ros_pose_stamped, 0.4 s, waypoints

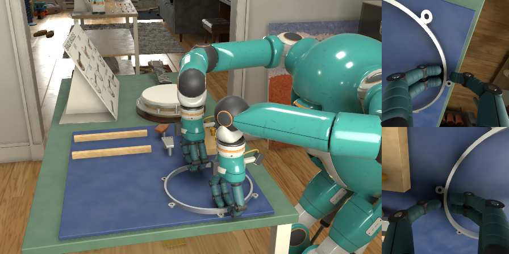R 530 82 14, 0 0 -100, -10 100 0, 14, tips 0 -16 129, 12 15 130, -12 15 130. L 509 292 13, 0 0 -100, -10 100 0, 13, tips 0 16 129, 12 -15 130, -12 -14 130. Base. Camera 814 1023 568, -26 -88 -41, -96 28 0
right_pose: {position: {x: 0.5302, y: 0.0823, z: 0.0141}, orientation: {x: 0.050, y: -0.999, z: -0.001, w: 0.002}}
right_gripper: {position: 0.0138}
right_thumb: {thumb_x: 0.0000, thumb_y: -0.0158, thumb_z: 0.1289}
right_index: {index_x: 0.0115, index_y: 0.0151, index_z: 0.1301}
right_middle: {middle_x: -0.0115, middle_y: 0.0151, middle_z: 0.1300}
left_pose: {position: {x: 0.5091, y: 0.2920, z: 0.0132}, orientation: {x: 0.049, y: -0.999, z: -0.001, w: 0.001}}
left_gripper: {position: 0.0133}
left_thumb: {thumb_x: 0.0000, thumb_y: 0.0157, thumb_z: 0.1292}
left_index: {index_x: 0.0115, index_y: -0.0151, index_z: 0.1301}
left_middle: {middle_x: -0.0115, middle_y: -0.0143, middle_z: 0.1302}
base: {forward: 0.0000, left: 0.0000, turn_left: 0.000}

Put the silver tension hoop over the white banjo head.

right_pose: {position: {x: 0.5293, y: 0.0825, z: 0.0134}, orientation: {x: 0.050, y: -0.999, z: -0.001, w: 0.002}}
right_gripper: {position: 0.0034}
right_thumb: {thumb_x: 0.0000, thumb_y: -0.0105, thumb_z: 0.1294}
right_index: {index_x: 0.0115, index_y: 0.0089, index_z: 0.1303}
right_middle: {middle_x: -0.0115, middle_y: 0.0095, middle_z: 0.1305}
left_pose: {position: {x: 0.5095, y: 0.2925, z: 0.0126}, orientation: {x: 0.049, y: -0.999, z: 0.000, w: 0.000}}
left_gripper: {position: 0.0042}
left_thumb: {thumb_x: 0.0000, thumb_y: 0.0108, thumb_z: 0.1298}
left_index: {index_x: 0.0115, index_y: -0.0093, index_z: 0.1308}
left_middle: {middle_x: -0.0115, middle_y: -0.0100, middle_z: 0.1310}
base: {forward: 0.0001, left: -0.0001, turn_left: 0.000}
